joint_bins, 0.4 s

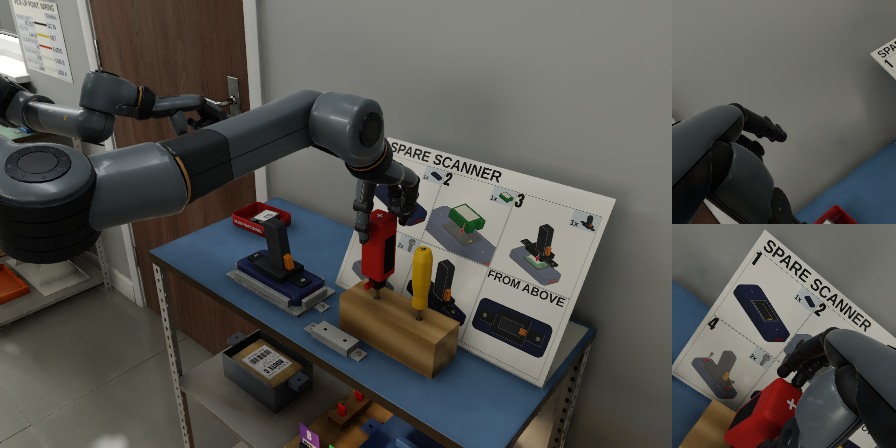R joints 51 56 -44 80 72 -55 3, 717 -276 209, 1 4 -100, 91 42 2, 67, tips 16 5 123, 27 88 125, 6 88 124, -13 40 67. L joints 15 52 -45 131 -16 -71 85, 545 146 234, 50 -9 -86, -86 -20 -47, 71, tips 17 13 122, 29 -105 124, 6 -43 75, -13 -40 67. Torso joints 716. Base. Camera 347 -958 610, 35 82 -46, 92 -39 0

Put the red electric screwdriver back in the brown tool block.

111 159 144 182 112 134 155 179 128 128 128 128 128 128 128 128 128 128 128 128 128 128 128 129 128 127 128 188 128 128 128 128 128 128 128 128 128 128 128 128 128 128 128 128
